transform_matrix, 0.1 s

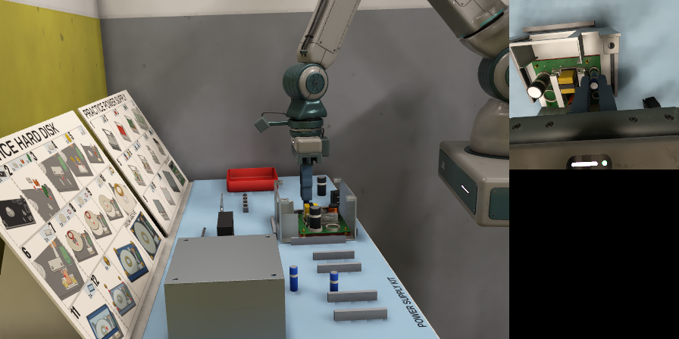R 471 99 73, 0 0 -100, 18 -98 0, 10. Base. Camera 422 1097 369, 15 -96 -24, -99 -14 -3
matrix: 0.984 0.176 0.001 0.471 0.176 -0.984 0.000 0.099 0.001 0.000 -1.000 0.073; gripper: 0.010
base: 0.000 0.000 0.000

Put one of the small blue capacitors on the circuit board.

matrix: 0.985 0.175 0.002 0.471 0.175 -0.985 0.000 0.099 0.002 0.000 -1.000 0.069; gripper: 0.000
